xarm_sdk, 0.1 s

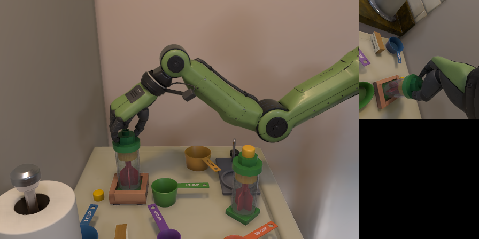R 720 -127 182, 21 -32 -92, 83 55 0, 23, tips 14 20 124, 16 72 125, 6 44 74, -10 41 65. Base. Camera 605 606 553, -2 -91 -41, -100 2 0
arm.set_servo_cartesian([720.2, -127.4, 182.0, 179.8, 22.5, 123.4])
arm.set_gripper_position(201)
arm.move_thumb(14.5, 20.1, 124.2)
arm.move_index(15.5, 72.1, 125.1)
arm.move_middle(6.2, 43.7, 73.6)
arm.move_ring(-9.9, 40.5, 65.1)
base.move(0.0, 0.0, 0.0)

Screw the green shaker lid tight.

arm.set_servo_cartesian([720.2, -128.2, 183.7, 179.6, 6.7, 103.2])
arm.set_gripper_position(62)
arm.move_thumb(16.5, 40.2, 119.7)
arm.move_index(17.4, 53.5, 120.7)
arm.move_middle(6.2, 43.7, 70.6)
arm.move_ring(-9.9, 40.5, 62.1)
